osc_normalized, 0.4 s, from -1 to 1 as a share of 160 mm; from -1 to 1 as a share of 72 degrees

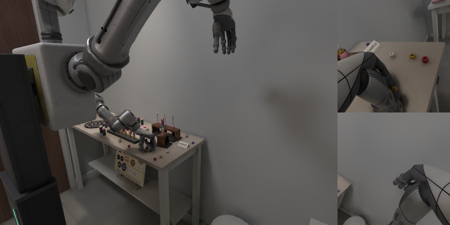R 499 -455 1338, 0 0 -100, 100 0 0, 104, tips 9 -10 133, 25 112 135, 7 113 135, -11 113 131. L 415 -86 802, -12 -13 -98, -74 67 0, 3, tips 17 -37 122, 19 -65 123, 7 -47 73, -11 -44 65. Base. Camera -230 -766 1298, 75 60 -27, 62 -78 -2

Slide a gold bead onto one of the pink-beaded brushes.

[0.000, 0.000, 0.000, 0.000, 0.000, 0.000, -1.00, 0.000, 0.000, 0.000, 0.000, 0.000, 0.000, 0.000, 0.000, 0.000, 0.000, 0.000, 0.000, 0.002, 0.002, 0.114, 0.000, 0.000, 0.000, 1.00, 0.000, 0.000, 0.000, 0.000, 0.000, 0.000, 0.000, 0.000, 0.000, 0.000, 0.000, 0.000, 0.000, 0.000, 0.000]
